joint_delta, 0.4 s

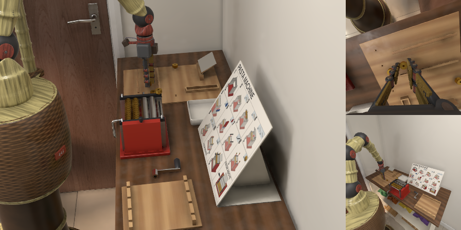R joints -63 20 46 79 0 35 48, 292 512 49, 0 0 -100, -25 97 0, 22. Torso joints 272. Base. Camera 1177 -1131 1026, -37 77 -52, 91 40 -5

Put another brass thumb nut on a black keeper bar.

R507422468539500568358490 B500500500
